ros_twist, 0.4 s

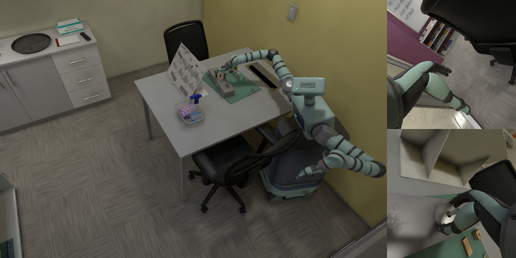R 557 -598 82, -1 1 -100, 85 -52 -1, 49, tips 12 8 104, 20 70 105, 5 70 105. L 325 455 175, 0 0 -100, -100 0 0, 81, tips 13 10 103, 18 -89 104, 3 -89 105. Base. Camera 1088 1104 1440, -12 -65 -75, -99 16 2

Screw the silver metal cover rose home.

right_twist: {linear: {x: 0.002, y: -0.001, z: 0.002}, angular: {x: -0.01, y: -0.01, z: -2.00}}
right_gripper: {position: 0.034}
right_thumb: {thumb_x: 0.000, thumb_y: 0.000, thumb_z: 0.000}
right_index: {index_x: 0.000, index_y: 0.000, index_z: 0.000}
right_middle: {middle_x: 0.000, middle_y: 0.000, middle_z: 0.000}
left_twist: {linear: {x: 0.000, y: 0.000, z: 0.000}, angular: {x: 0.00, y: 0.00, z: 0.00}}
left_gripper: {position: 0.081}
left_thumb: {thumb_x: 0.000, thumb_y: 0.000, thumb_z: 0.000}
left_index: {index_x: 0.000, index_y: 0.000, index_z: 0.000}
left_middle: {middle_x: 0.000, middle_y: 0.000, middle_z: 0.000}
cmd_vel: {linear: {x: 0.000, y: 0.000}, angular: {z: 0.000}}
